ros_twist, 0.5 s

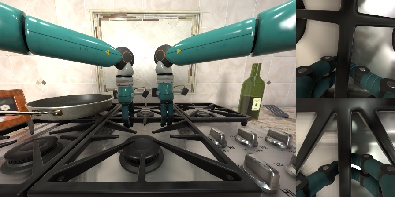R 559 -65 31, 5 -4 -100, -100 -5 -5, 5, tips 0 -13 145, 12 10 146, -12 9 146. L 555 76 24, 5 -2 -100, -100 -5 -5, 0, tips 0 8 144, 12 -6 145, -12 -7 145. Base. Head 0 10. Camera 202 0 188, 98 0 -18, 0 -100 0

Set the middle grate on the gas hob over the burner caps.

right_twist: {linear: {x: 0.000, y: 0.000, z: 0.000}, angular: {x: 0.00, y: 0.00, z: 0.00}}
right_gripper: {position: 0.043}
right_thumb: {thumb_x: 0.000, thumb_y: -0.033, thumb_z: 0.003}
right_index: {index_x: 0.000, index_y: 0.037, index_z: 0.002}
right_middle: {middle_x: 0.000, middle_y: 0.038, middle_z: 0.003}
left_twist: {linear: {x: 0.000, y: 0.000, z: 0.000}, angular: {x: 0.00, y: 0.00, z: 0.00}}
left_gripper: {position: 0.047}
left_thumb: {thumb_x: 0.000, thumb_y: 0.042, thumb_z: 0.002}
left_index: {index_x: 0.000, index_y: -0.047, index_z: 0.001}
left_middle: {middle_x: 0.000, middle_y: -0.046, middle_z: 0.002}
cmd_vel: {linear: {x: 0.000, y: 0.000}, angular: {z: 0.000}}
head: {pan: 0.00, tilt: 0.00}
